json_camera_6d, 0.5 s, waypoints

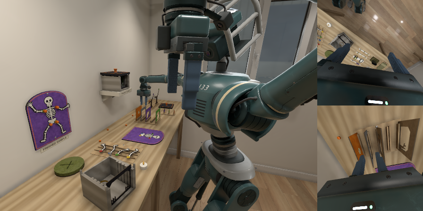R -130 -16 1368, -3 96 29, 96 11 -27, 30. L 39 -23 298, -3 96 29, 13 29 -95, 110. Base. Camera 537, 3 -96 -29
{"right": {"position": [-0.130, -0.016, 1.368], "rotation": [0.295, -0.265, 0.918, 0.955, 0.112, -0.274], "gripper": 0.030}, "left": {"position": [0.039, -0.023, 0.298], "rotation": [0.991, -0.013, 0.133, 0.132, 0.290, -0.948], "gripper": 0.110}, "base": [0.000, 0.000, 0.000]}

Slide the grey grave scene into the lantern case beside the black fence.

{"right": {"position": [-0.134, 0.025, 1.380], "rotation": [0.294, -0.265, 0.918, 0.955, 0.113, -0.273], "gripper": 0.030}, "left": {"position": [0.039, -0.023, 0.298], "rotation": [0.991, -0.014, 0.133, 0.132, 0.290, -0.948], "gripper": 0.110}, "base": [0.000, 0.000, 0.000]}
